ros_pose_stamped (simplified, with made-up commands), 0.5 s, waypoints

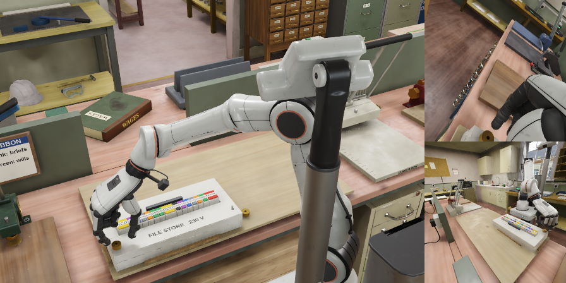R 435 407 123, 0 0 -100, 7 100 -1, 28, tips 22 32 177, 21 101 178, 9 62 105, -14 57 94, -30 55 85. Base. Camera -523 566 1009, 77 -36 -53, -44 -90 -3
pose: {position: {x: 0.4348, y: 0.4075, z: 0.1231}, orientation: {x: -0.036, y: -0.999, z: 0.003, w: 0.002}}
gripper: {position: 0.0282}
thumb: {thumb_x: 0.0216, thumb_y: 0.0319, thumb_z: 0.1767}
index: {index_x: 0.0215, index_y: 0.1006, index_z: 0.1781}
middle: {middle_x: 0.0092, middle_y: 0.0621, middle_z: 0.1055}
ring: {ring_x: -0.0136, ring_y: 0.0573, ring_z: 0.0939}
little: {little_x: -0.0303, little_y: 0.0553, little_z: 0.0846}
base: {forward: 0.0000, left: 0.0000, turn_left: 0.000}

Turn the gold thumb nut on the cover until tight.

pose: {position: {x: 0.4351, y: 0.4150, z: 0.1154}, orientation: {x: -0.036, y: -0.999, z: -0.001, w: 0.000}}
thumb: {thumb_x: 0.0216, thumb_y: 0.0320, thumb_z: 0.1767}
index: {index_x: 0.0212, index_y: 0.1009, index_z: 0.1781}
middle: {middle_x: 0.0091, middle_y: 0.0621, middle_z: 0.1056}
little: {little_x: -0.0295, little_y: 0.0556, little_z: 0.0847}
base: {forward: -0.0001, left: -0.0002, turn_left: 0.000}
